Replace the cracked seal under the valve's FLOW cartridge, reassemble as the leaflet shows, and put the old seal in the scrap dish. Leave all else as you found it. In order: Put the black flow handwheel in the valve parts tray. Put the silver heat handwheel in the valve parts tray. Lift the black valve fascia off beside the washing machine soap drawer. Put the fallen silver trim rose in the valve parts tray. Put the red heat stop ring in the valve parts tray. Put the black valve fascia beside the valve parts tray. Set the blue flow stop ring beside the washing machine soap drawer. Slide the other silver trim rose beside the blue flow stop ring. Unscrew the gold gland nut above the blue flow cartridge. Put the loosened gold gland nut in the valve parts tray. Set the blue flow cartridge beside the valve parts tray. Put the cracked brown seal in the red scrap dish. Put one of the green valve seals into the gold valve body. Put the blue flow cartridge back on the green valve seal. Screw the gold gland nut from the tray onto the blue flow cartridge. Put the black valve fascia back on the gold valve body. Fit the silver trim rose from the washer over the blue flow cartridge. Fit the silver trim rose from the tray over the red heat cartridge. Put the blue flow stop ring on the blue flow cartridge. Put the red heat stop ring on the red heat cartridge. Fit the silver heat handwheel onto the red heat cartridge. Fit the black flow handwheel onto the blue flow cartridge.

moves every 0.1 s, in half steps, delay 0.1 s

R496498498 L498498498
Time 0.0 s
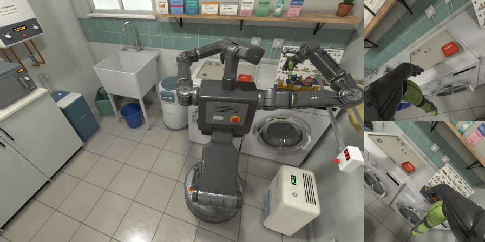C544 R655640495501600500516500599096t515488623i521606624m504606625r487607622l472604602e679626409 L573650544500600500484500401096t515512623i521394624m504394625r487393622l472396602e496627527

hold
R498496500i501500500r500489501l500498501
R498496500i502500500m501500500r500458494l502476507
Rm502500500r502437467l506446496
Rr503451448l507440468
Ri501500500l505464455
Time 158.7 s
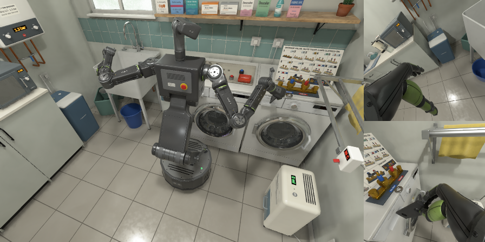C544 R656685502521582554592502460002t514538624i524555626m506556625r490543556l478542550e574684438 L332672582500600500599500489096t515512623i521394624m504394625r487393622l472396602e367645505

R488552482466490512500
R488562486467488510500e499494496
R487570488468488510500e496504501
R485574490468488510500
R483574490467486510500
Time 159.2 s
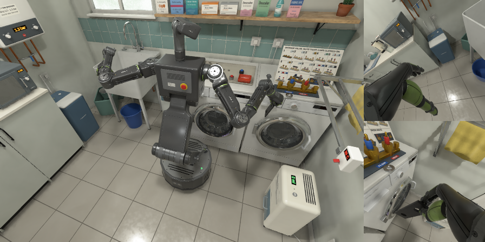C544 R651703495506597524595501470002t514538624i524555626m506556625r490543556l478542550e575679436 L332672582500600500599500489096t515512623i521394624m504394625r487393622l472396602e367645505

R483574490467484508500
R481572492469484508500e495512507
R479568491469484506500e495516509
R479566493469484504500e502502502
R477564493469484504500e508492499
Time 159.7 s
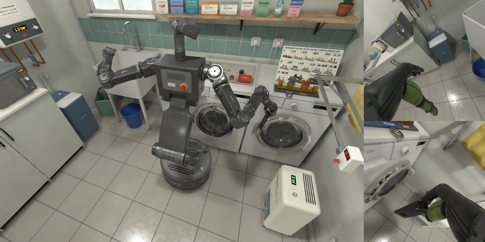C544 R646722491498600496599501483002t514538624i524555626m506556625r490543556l478542550e575680436 L332672582500600500599500489096t515512623i521394624m504394625r487393622l472396602e367645505

R472564495469484504500t504523490i497487494m500489495
R468564496469482502500
R466564498470480500500
R462564499470480498500e509504507
R460566499470480498500
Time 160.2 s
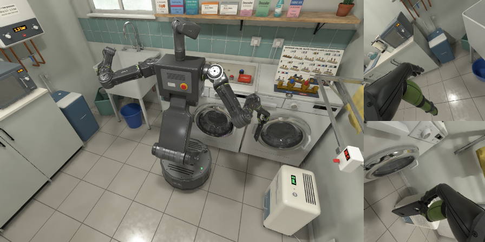C544 R639740487499594467600500499002t515538624i525554625m507556626r490543556l478542550e578680437 L332672582500600500599500489096t515512623i521394624m504394625r487393622l472396602e367645505

R460564499470478498500
R460564501472478497500
R458566501472478497500
R456566500472480495500
R456562500475480493500e489532527
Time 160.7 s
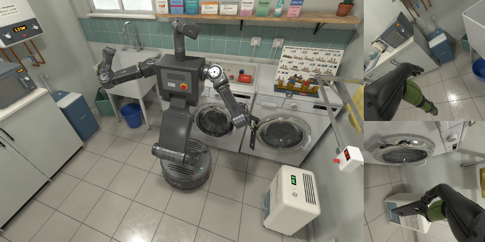C544 R628758485512581442598500520002t515538624i525554625m507556626r490543556l478542550e578686442 L332672582500600500599500489096t515512623i521394624m504394625r487393622l472396602e367645505

R458558501477480493500
R469544502482484496500
R480530501488490497500
R492514501494494497500
hold
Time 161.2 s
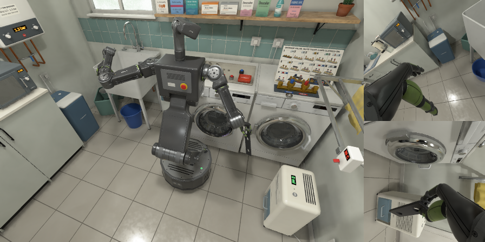C544 R619771484526567431594499535002t515538624i525554625m507556626r490543556l478542550e574693448 L332672582500600500599500489096t515512623i521394624m504394625r487393622l472396602e367645505

R500498502500500502500
hold
Rt505523490m498488493
R502500500
hold
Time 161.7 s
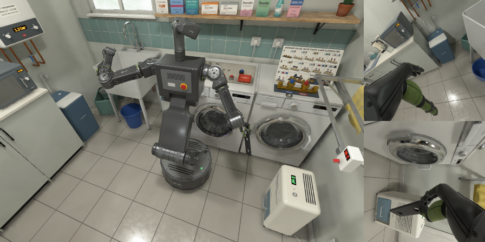C544 R618771484527567430593500536002t515538624i525554625m507556626r490543556l478542550e574694449 L332672582500600500599500489096t515512623i521394624m504394625r487393622l472396602e367645505

Re518494504
Re545482512
Re560476518
R502500502e562476522
Re561476528
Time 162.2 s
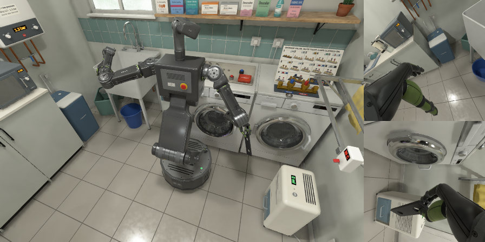C544 R618771484527567430593499536002t515538624i525554625m506556625r490543556l478542550e582690451 L332672582500600500599500489096t515512623i521394624m504394625r487393622l472396602e367644505

Re557476531
R500500502e550476533
Re546478534
R500500502498500502500e542480536
Re538482535
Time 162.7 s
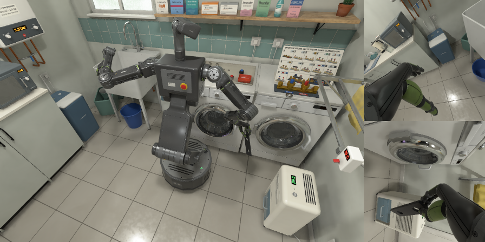C544 R618771484527567430594499535002t515538624i525554625m506555625r490543556l478542550e597684459 L332672582500600500599500489096t515512623i521394624m504394625r487393622l472396602e367644505

Re534482535
Re532482536
Re528484536
Re524486535
R500498502500498500500e522486535
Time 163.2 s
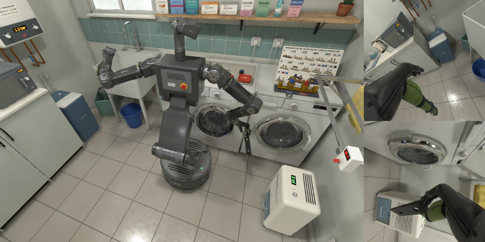C544 R618771484527566430594499535002t515538624i525554625m506555625r490543556l478542550e606680469 L332672582500600500599500489096t515512623i521394624m504394625r487393622l472396602e367645505

R502498502e520488535
Re518488534
Re516490536
R502498502e512492532
Re506496515
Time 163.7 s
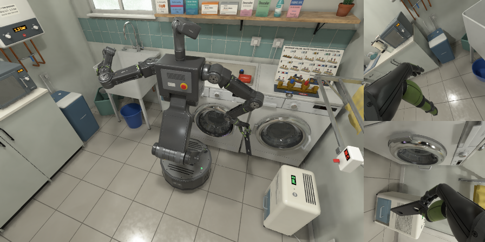C544 R618771484527566430594499535002t515538624i525554625m506555625r490543556l478542550e611676479 L332672582500600500599500489096t515512623i521394624m504394625r487393622l472396602e367644505

hold
hold
hold
R502500502
Rt503524490m500489494 L502500502
R500504502 L502504502
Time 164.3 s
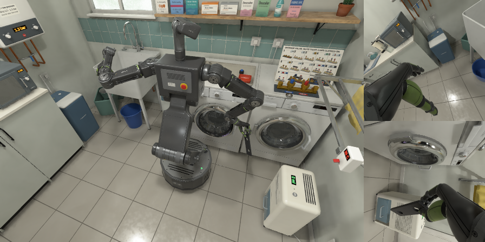C544 R619771484527566430594499535002t515538624i525554625m506555625r490543556l478542550e611676481 L332672582500600500599500489096t515512623i521394624m504394625r487393622l472396602e367645505

R500512502e500512500 L502510502e500514500
R502520502e502520500 L502518502e500524500
R502524500e502526500 L502524502e500528500
R500528500e502530498 L500530500e500532500
R500536502e500538500 L502536502e500538500
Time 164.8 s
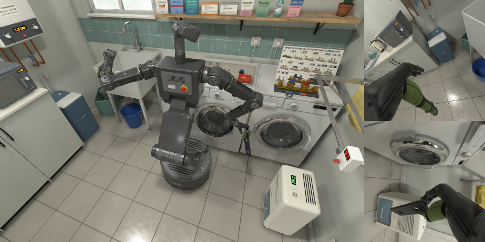C544 R619776484527566430594499535002t515538624i525554625m507556625r490543556l478542550e611680481 L332677582500600500599500489096t515512623i521394624m504394625r487393622l472396602e367649505

R502542502e500542500 L502540502e500540498
R502546500e498544502 L502546502e500542498
R500550500e496548501 L502550500e502544496
R500546502e498544502 L502544502e500542496
R500540502e500540500 L500538502e500540498
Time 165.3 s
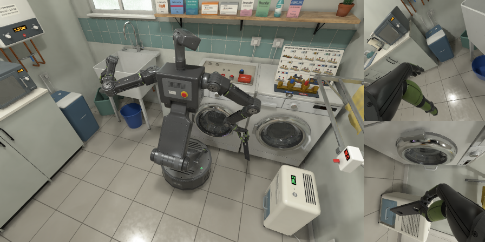C544 R619789484527566430594499535002t515538624i525554625m507556625r490543556l478542550e611692481 L332690582500600500599500489096t515512623i521394624m504394625r487393622l472396602e367660505

R500536502e500538498 L500536502e500540500
R502538500e500538498 L502538502e500540498
R502540500e500540500 L502538500e500540498
R500536502e502538500 L502536500e500540498
R500538502e502538500 L502538502e500542498
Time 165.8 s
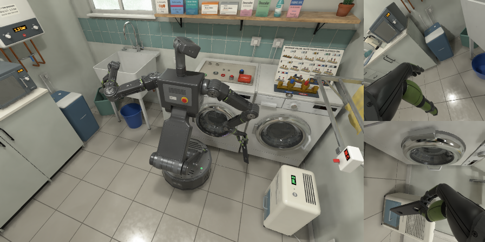C544 R619800484527566430594499535002t515538624i525554625m508556625r490543556l478542550e611703481 L332701582500600500599500489096t515512623i521394624m504394625r487393622l472396602e367671505

R502540500e500540500 L502540502e500542498
R502540500e500540498 L500538502e500540498
R500540502e500542498 L500540502e500542498
R500542502e500544500 L502542502e500544498
R500540500e500540500 L502540500e500544498
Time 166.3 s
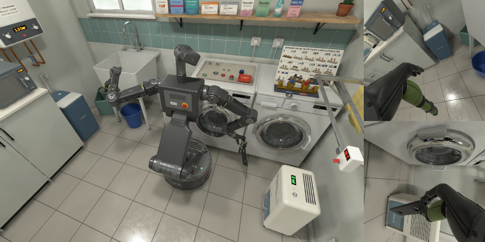C544 R619812484527566430594499535002t515538624i525554625m508556625r490543556l478542550e611715481 L332713582500600500599500489096t515512623i521394624m504394625r487393622l472396602e367683505

R500538500e500538500 L502538500e500540498
R500538502e500538500 L502536502e500538498
R502538502e500538500 L502538502e500540498
R502538500e500538500 L500538502e500538498
R502538500e500538498 L500536500e500538498
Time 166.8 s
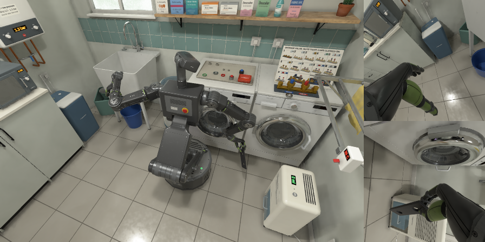C544 R619823484527566430594499535002t515538624i525554625m508556625r490543556l478542550e611726482 L332724582500600500599500489096t515512623i521394624m504394625r487393622l472396602e367694505

R500538502e500538498 L502536500e500540498
R500536502t504524490e502538500 L502536502e500540498
R500540500e502540500 L502540502e500542498
R500544500e500544500 L502544502e500544498
R500544500e500544500 L502544500e500544498
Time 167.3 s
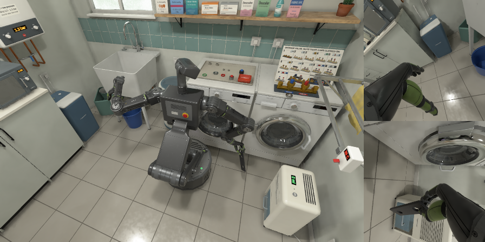C544 R619834484527566430594499535002t516538624i525554625m508556625r490543556l478542550e611737482 L332735582500600500599500489096t515512623i521394624m504394625r487393622l472396602e367705505

R500542500e500542498 L500542500e500544498
R500542502e500542498 L500542502e500544498
R502540502e500540500 L500540502e500544500
R502538500e502538500 L502536502e500542500
R500540500e500540498 L502538500e500542498
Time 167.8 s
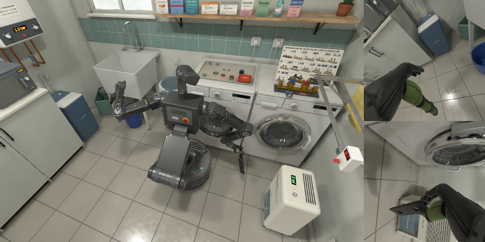C544 R619846484527566430594499535002t516538624i525554625m508555625r490543556l478542550e611749482 L332747582500600500599500489096t515512623i521394624m504394625r487393622l472396602e367717505

R500542500e500542500 L502542500e500542498
R500542500e500542500 L500542502e500542498
R500540502e500540498 L500538502e500542498
R500540502e500540498 L502540500e500542498
R500538500e500538500 L502538500e500542498
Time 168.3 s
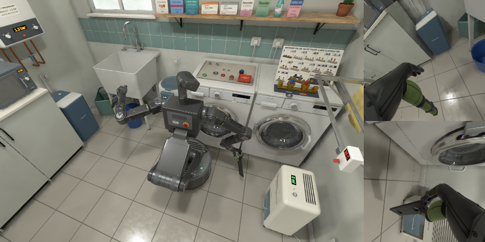C544 R619858484527566430594499535002t516538624i525554625m508555625r490543556l478542550e611761482 L332758582500600500599500489096t515512623i521394624m504394625r487393622l472396602e367728505

R500536500e502536500 L502536502e500538498
R500536502e502538498 L500536502e500538498
R502536500e502538498 L500534502e500542500
R502530500e504532497 L502528500e500540500
R500522500e504526499 L502522500e500532500
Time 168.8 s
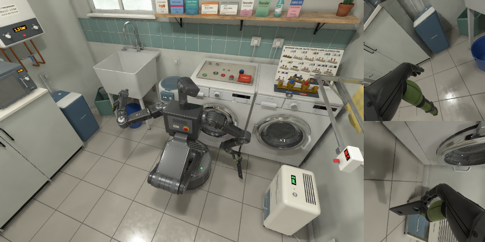C544 R619868484527566430594499535002t516538624i525554625m508555625r490543556l478542550e611771481 L332769582500600500599500489096t515512623i521394624m504394625r487393622l472396602e367739505

R500516500e502518498 L502518502e500520498
R502510500 L502510502e500508498
Le500504498
hold
L500500500
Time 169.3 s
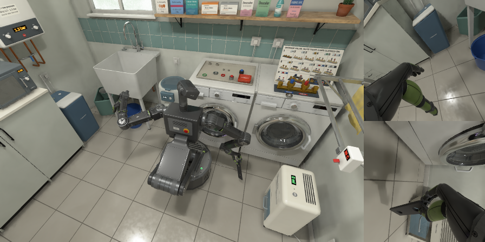C544 R619871484527566430594499535002t516538624i525554625m508555625r490543556l478542550e612776481 L332772582500600500599500489096t515512623i521394624m504394625r487393622l472396602e367744505

hold
hold
hold
L502500502 B501496500
B502489500
Rt505524490 B503480500
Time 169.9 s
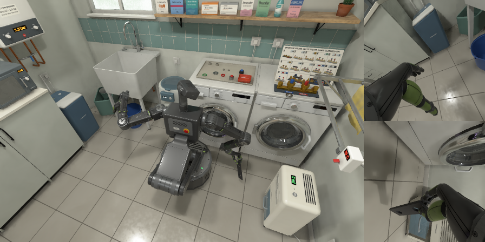C544 R620871484527566430594499535002t516538624i525554625m508555625r490543556l478542550e612776481 L333773582501600500599499489096t515512623i521394624m504394625r487393622l472396602e367744505

B504471500
B505463500
R500502500 B506457500
B508451500
B509445500
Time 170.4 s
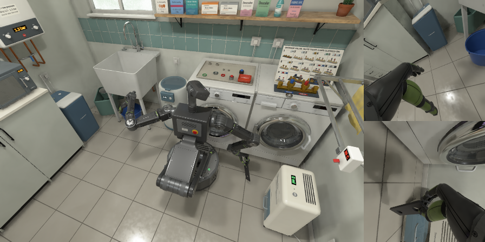C544 R638871480527566430594499535002t516538624i525554625m508555625r490543556l478542550e629776477 L352772578500600500599500489096t515512623i521394624m504394625r487393622l472396602e384744502

B509439500
B509436500
B510434500
B510433499
B510432499
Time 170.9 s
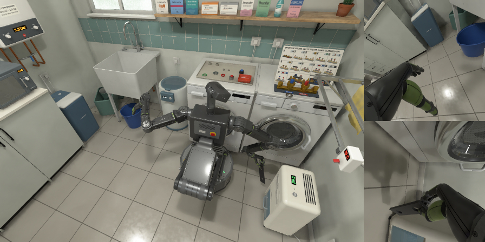C544 R673871473527566430594499535002t516538624i525554625m508555625r490543556l478542550e662776471 L387772571500600500599500489096t515512623i521394624m504394625r487393622l472396602e417744495

B510432500
B510433500
B510438500
B509441500
B508445500
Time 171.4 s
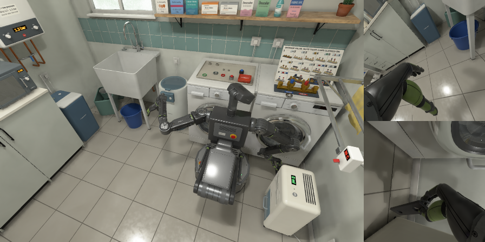C544 R709871466527566430594499535002t516538624i525554625m508555625r490543556l478542550e699776463 L423772564500600500599500489096t515512623i521394624m504394625r487393622l472396602e454744488

B507451500
B506458500
L498502502 B505466500
B504473500
B503481500
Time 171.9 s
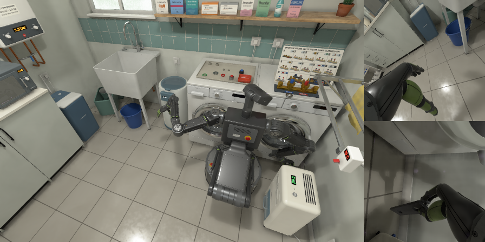C544 R732872461527567430594499535002t516538624i525554625m508555625r490543556l478542550e724776458 L446772559500600500599500489096t515512623i521394624m504394625r487393622l472396602e479744483

B502490500
hold
hold
hold
hold
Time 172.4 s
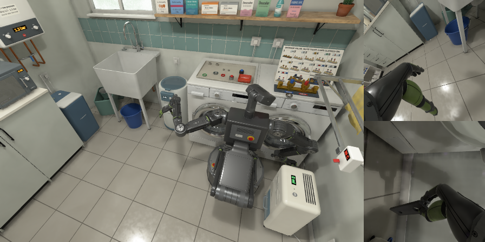C544 R736871460527566430594499535002t516538624i525554625m508555625r490543556l478542550e729776457 L450772558500600500599500489096t515512623i521394624m504394625r487393622l472396602e484744482

hold
R512504483496504498500
R525510465495508495500
R532516452493512495500
R537518442491516495500
R534520438489518495500
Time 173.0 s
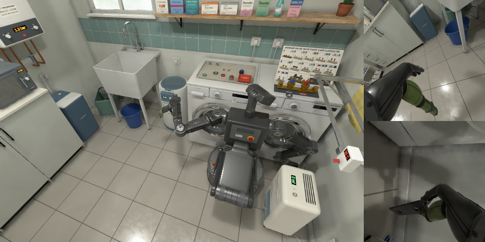C544 R740873453525563426595498530002t516538624i525554625m508555625r490543556l478542550e729776456 L450772558500600500599500489096t515512623i521394624m504394625r487393622l472396602e484744482

R526520435489520495500
R518520438486522496500
R513520441486524498500
R511516447488524499500
R508514449490524499500
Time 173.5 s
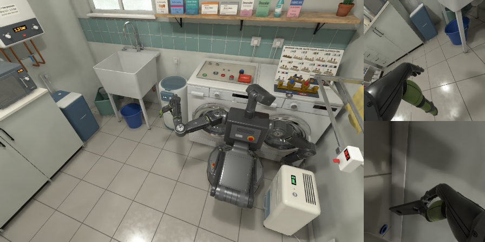C544 R747878435511554416599496510002t516538624i525554625m508555625r490543556l478542550e725781454 L450772558500600500599500489096t515512623i521394624m504394625r487393622l472396602e484744482

R507516446490524501500
R505518442488522502500
R502520436488520502500
R498520435490520501500e475530503
R493516443492514501500t503524490i496489495
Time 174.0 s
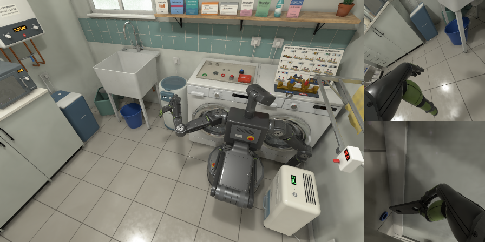C544 R748883419491545411599496488002t516538624i525554625m508555625r490543556l478542550e720787454 L450772558500600500599500489096t515512623i521394624m504394625r487393622l472396602e484744482

R495512461494508501500
R497506479
hold
hold
hold
